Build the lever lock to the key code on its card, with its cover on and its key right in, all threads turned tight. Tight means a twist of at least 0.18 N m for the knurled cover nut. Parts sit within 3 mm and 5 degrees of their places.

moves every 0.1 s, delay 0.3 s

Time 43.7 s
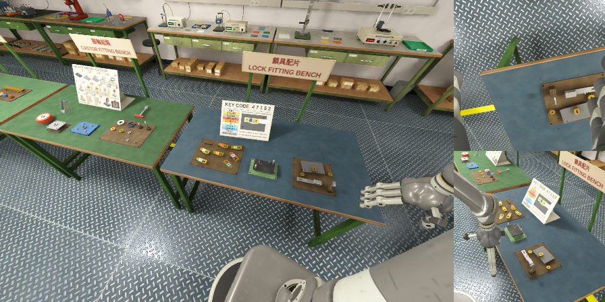C551 R646646300500600500415500552152t500408676i530590678m500590678r470590678e572530255

hold
B503500504
B512500515
B523501530
R500501504 B533501545
B542502554
B549503563
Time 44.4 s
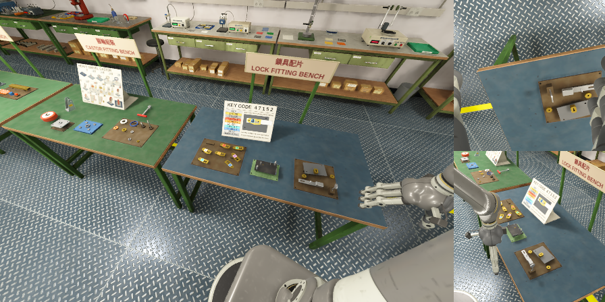C551 R646646300500600501415500552152t500408676i530590678m500590678r470590678e572530255

B552503568
B553503569
R499500501 B552503568
B549503564
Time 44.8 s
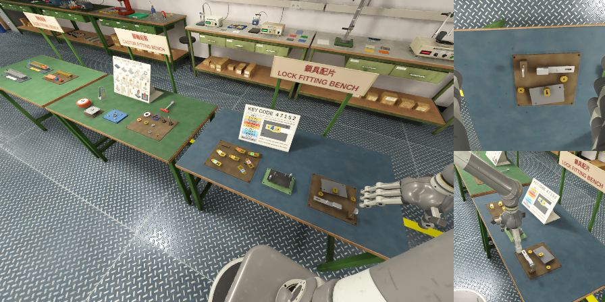C551 R645646300500600500415500552152t500408676i530590678m500590678r470590678e571530255

B543503556
R500500499 B535502545
B525501531
R500499497 B514501517
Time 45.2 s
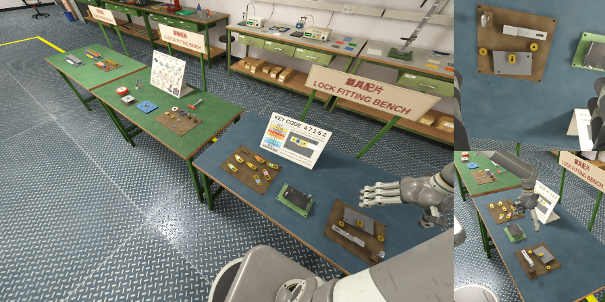C551 R645647300500600500415500552152t500408676i530590678m500590678r470590678e571530254

R500499497
R500499497
hold
hold
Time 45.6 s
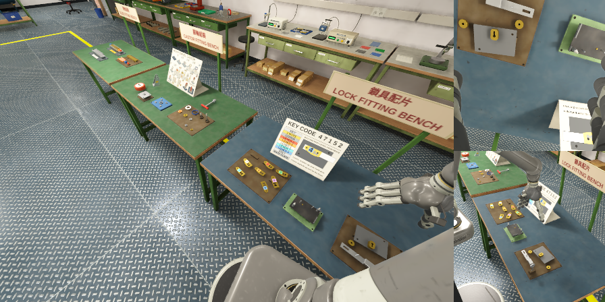C551 R645647300500600500415500552152t500408676i530590678m500590678r470590678e571530254

hold
hold
hold
Ri500502499r500502499 B500500500
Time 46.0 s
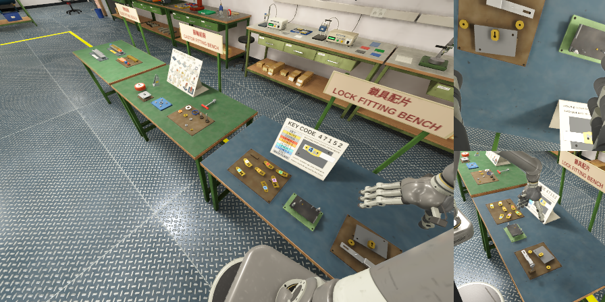C551 R646647300500600500415500552152t500408676i530590678m500590678r470590678e572530254

Ri500510495r500510495
Ri500520490r500520490
Ri500523487r500523487
Ri500524484r500524484
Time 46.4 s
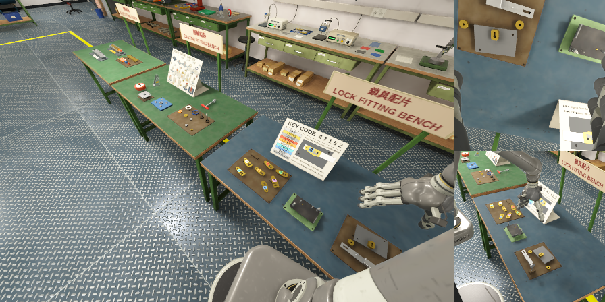C551 R646647300500600500415500552152t500408676i530593677m500590678r470593677e572530255

hold
Ri500510492r500510492
hold
hold
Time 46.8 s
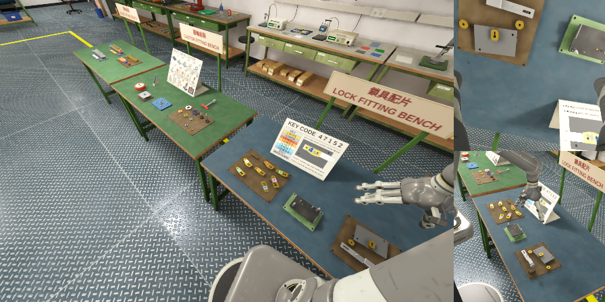C551 R646647300500600500415500552152t500407676i530622659m500590678r470622659e572530255

R501500498500507500500t500508500m500493500
R501502496500516500500t500512500m500488500
R502509493500528500500t500511500m500489500
R503516491500538500500t500509499m500490499
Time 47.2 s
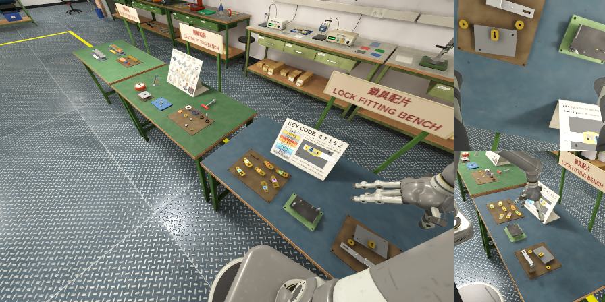C551 R646647299500600500417500556152t500409676i530624657m500588678r470624657e572530255

R504520489500544500500t500508499m500489499
R504521489500546500500t500507500m500489500
R504522488500547500500t500507500m500488500
R504521488500547500500t500507500m500487500
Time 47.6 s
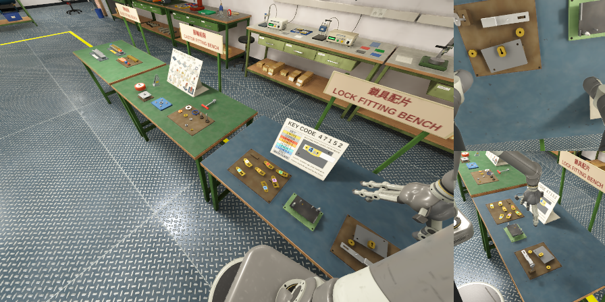C551 R647653296500600500458500591127t500422676i530624657m500573678r470624657e573531257

R504521488500547499500t500507500m500488500
R504521488500547499500t500508499m500488500
R504521489500547500500t500508500m500488499
R504521489500547500500t500509499m500488494
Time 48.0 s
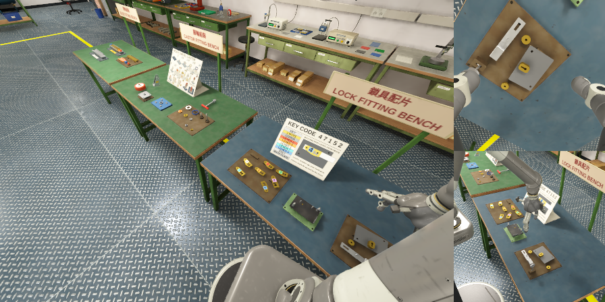C551 R649664290500600500538500592102t500431676i530624657m500556678r470624657e576533261

R504521489500547500500t500509500m500488489e505509519
R504521488500547499500t500510500m500487484
R504521488500546499500t500510500m500489488
R504521488500546500500t500510499m500489493
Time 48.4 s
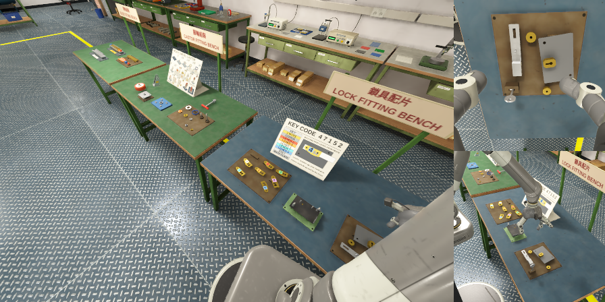C551 R651673285499600500591501542076t500441676i530624657m500540670r470624657e580537269

R504522488500547500500t500512493m500492498
R504522489500547499500t500512488m500495499
R503521489500547499500t500513484m500497500
R504520489500547500500t500512488
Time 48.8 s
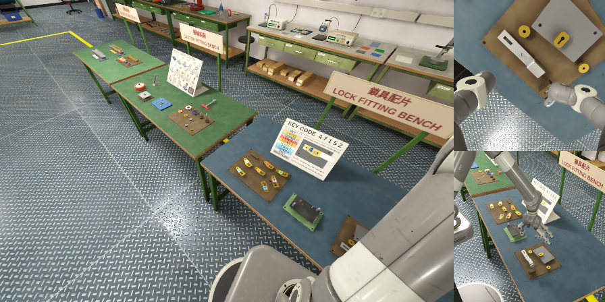C551 R652682280499600500598501479054t500451674i530624657m500529660r470624657e583542278

R505521488500546500500t500509493m500499500
R504522489500546499500t500507498e508523524
R503521489500547499500t500505500e507525525
R504521488500547500500t500497503i500498502m500493497r500498502
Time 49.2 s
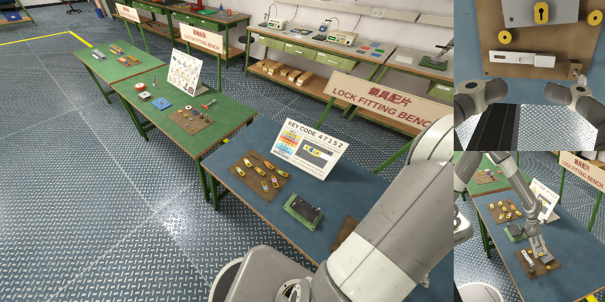C551 R654691275499600500559500419036t500467658i530624657m500526660r470624657e588551287

R505521488500546500500t500502500i500501500m500499500r500501500
R504522488500546499500m500501500
R503522489500544499500
R503523490500541500500
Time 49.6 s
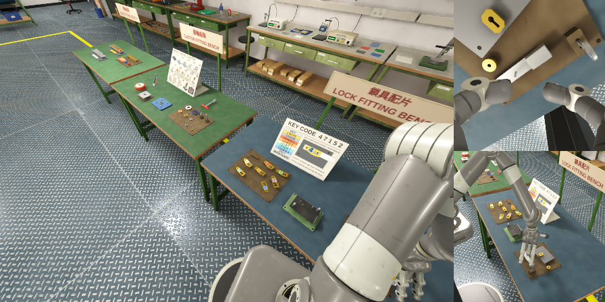C551 R656702269499600500480500402030t500470659i530624657m500523659r470624657e592563297

R503522492500531500500
R502519494499519500500
R501510498500509499500
R500503500
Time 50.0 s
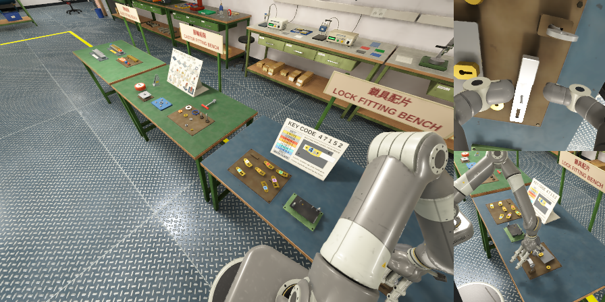C551 R657711265500600500434500425030t500472658i530624658m500525660r470624658e597575304

hold
hold
R501503500499498500500
R501506499499497501500
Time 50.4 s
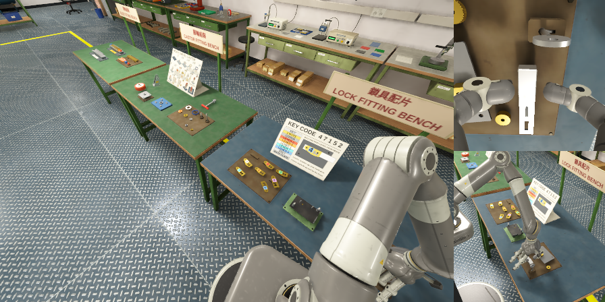C551 R658714265500600500428501430030t500472658i530624658m500525660r470624658e598578305

R501508499
R501508500
R500505500
R499501500
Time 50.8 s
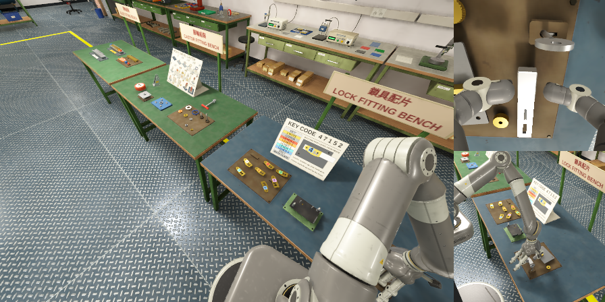C551 R658716264499600500430499428030t500472658i530624658m500525660r470624658e599580305

hold
hold
hold
R500500501
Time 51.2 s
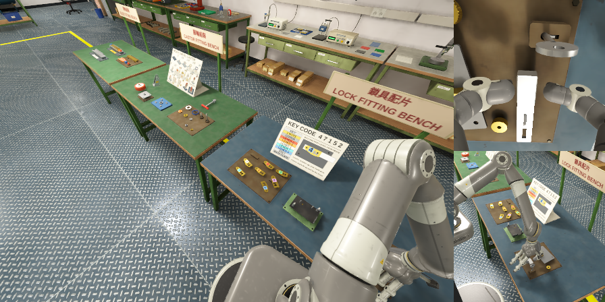C551 R658718264500600500430499428030t500472658i530624658m500525660r470624658e600581305

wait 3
R500500500501500499500
hold
R500499500500500500500
hold
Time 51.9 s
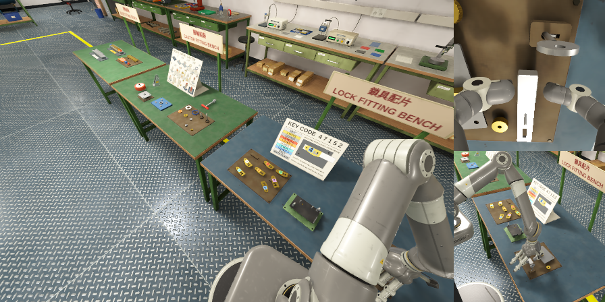C551 R658718264500600500430500428030t500472658i530624658m500525660r470624658e599580305

hold
hold
hold
R500501500
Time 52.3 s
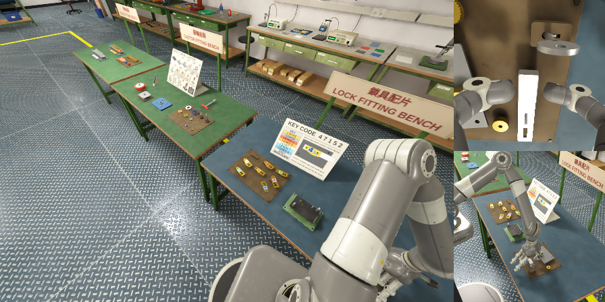C551 R658717265500600500430500428030t500472658i530624658m500525660r470624658e599580305

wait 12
R500505500
R499509500
R500510500
R500509500
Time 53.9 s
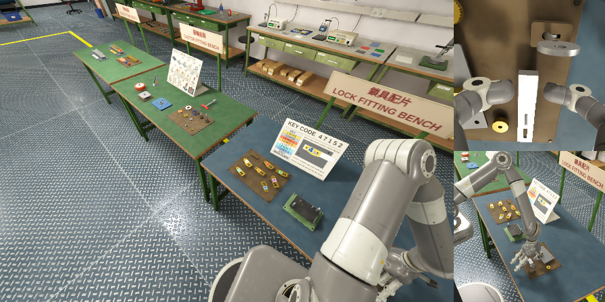C551 R658718265500600500430500428030t500472658i530624658m500525660r470624658e600581305

R500507499
R500503500
hold
hold
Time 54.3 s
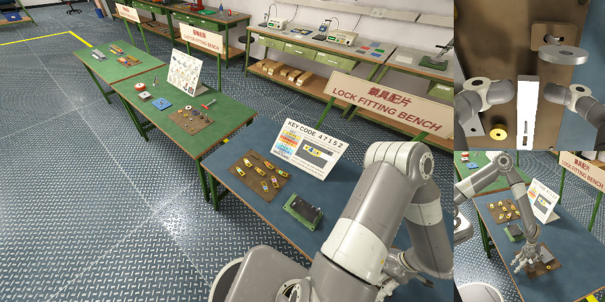C551 R658723264500600500430500428030t500472658i530624658m500525660r470624658e602584305

Rt500504500m500496500
Rt500505500m500495500
hold
Rt500504500m500495500
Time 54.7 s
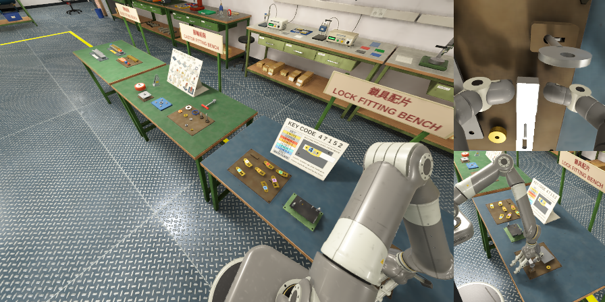C551 R658723265500600500430500428029t500472658i530624658m500525660r470624658e602584306

Rt500501499m500496498
Rt500507495i500497502m500485492r500497502
Rt500514491i500493506m500476485r500493506
Rt500516491i500491508m500475485r500491508
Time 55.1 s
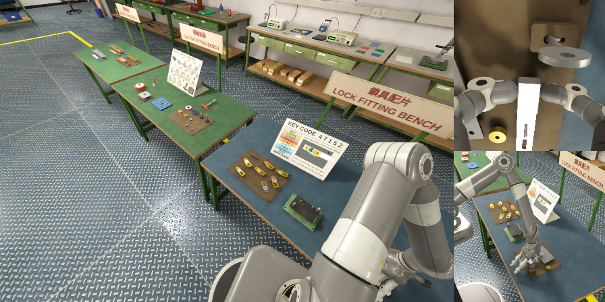C551 R658723265500600500430500428022t500476658i530624658m500521660r470624658e601584305

Rt500517491i500493506m500474485r500493506
Ri500494504r500494504
Ri500495504r500495504
Rt500516492i500497502r500497502
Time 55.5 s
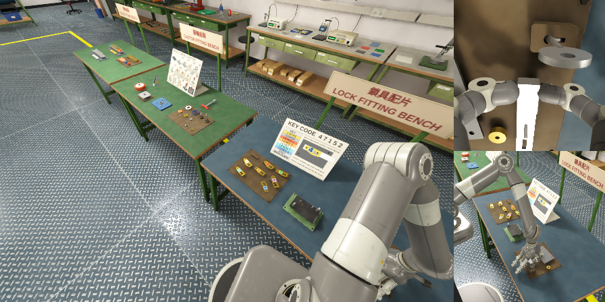C551 R658723265500600500430500428019t500477656i530614666m500519659r470614666e602584306

hold
R500499500
R500493500i500498501m500473484r500498501
R500487500
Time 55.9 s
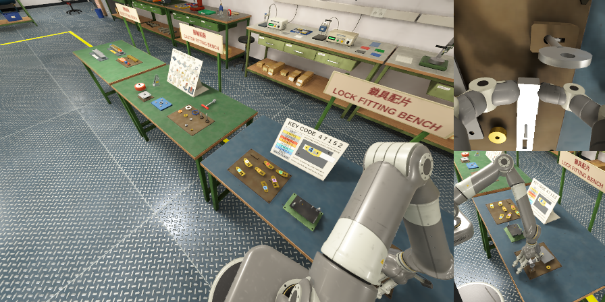C551 R658723265500600500430500428018t500478657i530609670m500519659r470609670e601584306

R500485500i500497502r500497502
R499487499i500496502r500496502
R500491500
hold
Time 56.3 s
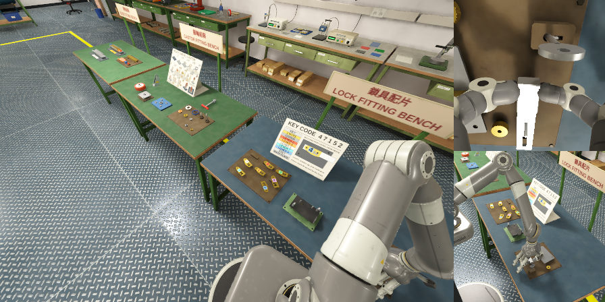C551 R658718265500600500430500429018t500478657i530606671m500519659r470606671e600581305

Ri500497501r500497501
Ri500496502r500496502
R499498500
R498492502i500496502r500496502
R495484507
